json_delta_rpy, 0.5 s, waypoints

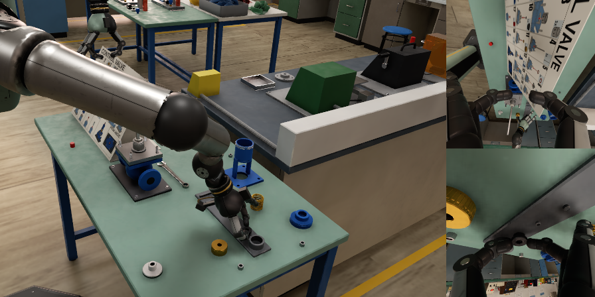R 576 -388 23, 41 -30 -86, 65 76 4, 21, tips 0 -22 129, 23 94 136, 0 17 130, -23 96 134. L 464 300 302, 0 -25 -97, 100 0 0, 24, tips 0 22 129, 23 -102 130, 0 -20 131, -23 -102 130. Base. Camera -8 -1040 778, 51 70 -50, 83 -56 7

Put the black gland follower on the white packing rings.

{"right": {"position": {"x": -0.4, "y": 0.3, "z": 15.4}, "rotation": {"roll": -0.1, "pitch": 0.0, "yaw": 0.0}, "grip": 0.05, "thumb": {"thumb_x": 0.0, "thumb_y": 2.7, "thumb_z": -1.3}, "index": {"index_x": 0.0, "index_y": 1.0, "index_z": -0.5}, "middle": {"middle_x": 0.0, "middle_y": -3.9, "middle_z": -1.3}, "ring": {"ring_x": 0.0, "ring_y": -6.4, "ring_z": 4.1}}, "left": {"position": {"x": -0.1, "y": 0.0, "z": 0.1}, "thumb": {"thumb_x": 0.0, "thumb_y": -0.3, "thumb_z": -0.1}, "index": {"index_x": 0.0, "index_y": -1.5, "index_z": -0.7}, "middle": {"middle_x": 0.0, "middle_y": -0.1, "middle_z": -0.5}, "ring": {"ring_x": 0.0, "ring_y": -1.5, "ring_z": -0.7}}}
